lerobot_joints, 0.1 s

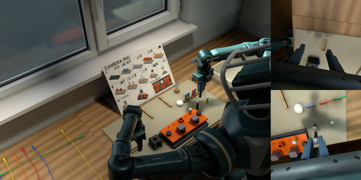R joints 104 44 -98 109 -81 88 63, 431 -173 165, 0 0 -100, 0 -100 0, 16. L joints 107 68 -111 118 94 -83 -47, 393 299 116, 0 0 -100, 100 -9 0, 60. Torso joints 300. Base. Camera -318 773 1188, 62 -43 -65, -61 -79 -5
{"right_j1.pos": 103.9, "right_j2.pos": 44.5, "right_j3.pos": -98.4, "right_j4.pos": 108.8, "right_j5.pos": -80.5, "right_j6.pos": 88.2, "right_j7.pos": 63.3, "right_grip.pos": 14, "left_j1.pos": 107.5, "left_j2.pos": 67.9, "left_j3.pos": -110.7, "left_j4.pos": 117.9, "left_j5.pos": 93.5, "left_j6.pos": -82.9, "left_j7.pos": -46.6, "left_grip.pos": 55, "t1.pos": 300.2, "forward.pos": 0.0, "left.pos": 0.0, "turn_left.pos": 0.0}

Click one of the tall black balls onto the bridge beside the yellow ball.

{"right_j1.pos": 104.2, "right_j2.pos": 37.1, "right_j3.pos": -96.7, "right_j4.pos": 108.0, "right_j5.pos": -78.9, "right_j6.pos": 88.4, "right_j7.pos": 70.0, "right_grip.pos": 6, "left_j1.pos": 107.5, "left_j2.pos": 67.9, "left_j3.pos": -110.7, "left_j4.pos": 117.9, "left_j5.pos": 93.5, "left_j6.pos": -82.9, "left_j7.pos": -46.7, "left_grip.pos": 55, "t1.pos": 300.1, "forward.pos": 0.1, "left.pos": 0.0, "turn_left.pos": 0.0}
